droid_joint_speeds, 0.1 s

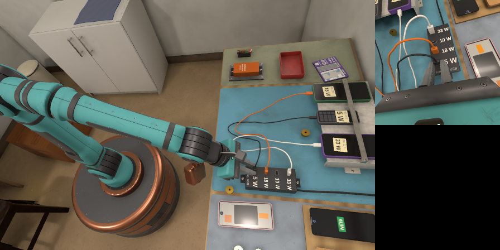R joints 19 1 114 10 24 166, 744 -216 876, 64 -14 -75, -22 -98 0, 15. Camera 690 -445 1568, -17 52 -84, 97 -7 -24

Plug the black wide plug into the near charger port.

[0.01, 0.03, 0.01, 0.02, -0.03, -0.03, 1.00]
